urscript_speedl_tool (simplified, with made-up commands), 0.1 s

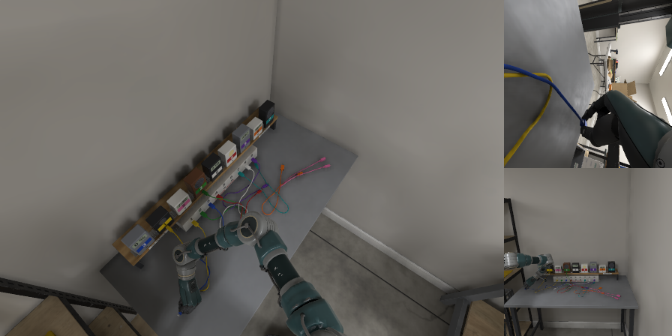R -253 1070 80, -51 70 -50, 70 0 -72, 0, tips 14 36 124, 20 58 126, 6 44 66, -10 40 58, -21 40 53. Base. Camera 1119, 0 83 55, 100 0 0

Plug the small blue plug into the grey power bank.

speedl(in_tool([-0.091, -0.174, -0.086, 0.87, -0.03, 0.86]), a=5)
rq_move(255)
set_thumb([0.012, 0.019, -0.010])
set_index([0.001, -0.021, -0.005])
set_middle([0.000, 0.000, 0.000])
set_ring([0.000, 0.000, 0.000])
set_little([0.000, 0.000, 0.000])
set_base([0.000, 0.000, 0.00])
